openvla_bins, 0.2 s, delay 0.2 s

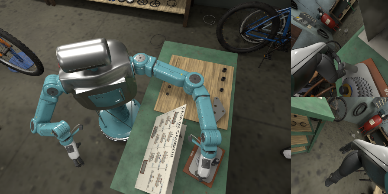R -377 329 1000, 3 41 91, 27 88 -40, 96, tips 15 -12 123, 21 106 124, 4 106 125. L 271 367 838, 17 57 80, 24 -81 53, 0, tips 18 -35 106, 19 -55 108, 7 -44 63. Base. Camera 1026, -6 -49 -87

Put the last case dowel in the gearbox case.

128 128 128 128 128 128 255 128 128 128 128 128 128 128 128 128 128 128 128 128 128 128 0 127 130 129 128 126 129 128 127 128 128 128 128
